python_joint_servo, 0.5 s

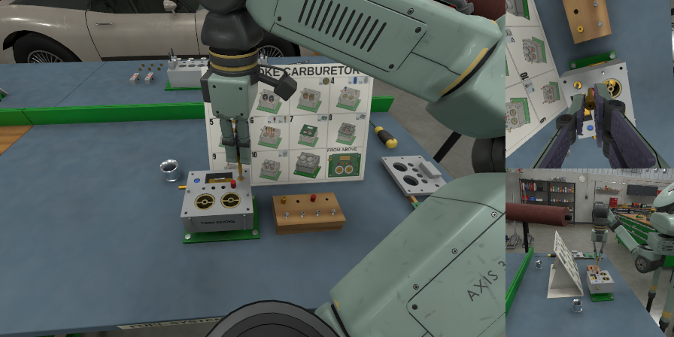R joints 52 118 -54 116 132 -105 -13, 528 107 1058, 0 0 -100, -100 -4 0, 10. Torso joints 584. Base. Head 13 45. Camera 235 18 1316, 69 15 -70, 22 -98 0
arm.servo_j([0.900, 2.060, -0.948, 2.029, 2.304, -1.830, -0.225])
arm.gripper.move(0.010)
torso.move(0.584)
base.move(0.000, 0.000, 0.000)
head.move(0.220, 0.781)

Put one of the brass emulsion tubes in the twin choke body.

arm.servo_j([0.772, 2.021, -0.992, 2.072, 2.257, -1.797, -0.075])
arm.gripper.move(0.007)
